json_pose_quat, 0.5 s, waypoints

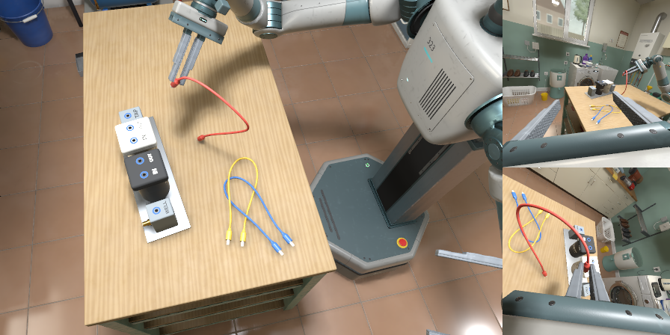R 740 -155 1108, 53 50 -68, 83 -16 53, 14. L 362 472 1148, 85 -48 -21, -40 -86 32, 128. Base. Camera 733 497 1802, -14 -46 -88, -97 23 4
{"right": {"position": [0.740, -0.155, 1.108], "rotation": [0.009, 0.651, 0.647, 0.398], "gripper": 0.014}, "left": {"position": [0.362, 0.472, 1.148], "rotation": [0.257, 0.775, -0.067, 0.574], "gripper": 0.128}, "base": [0.000, 0.000, 0.000]}

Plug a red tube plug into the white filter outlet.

{"right": {"position": [0.846, -0.149, 1.067], "rotation": [-0.128, 0.763, 0.486, 0.406], "gripper": 0.000}, "left": {"rotation": [0.257, 0.774, -0.067, 0.574]}}
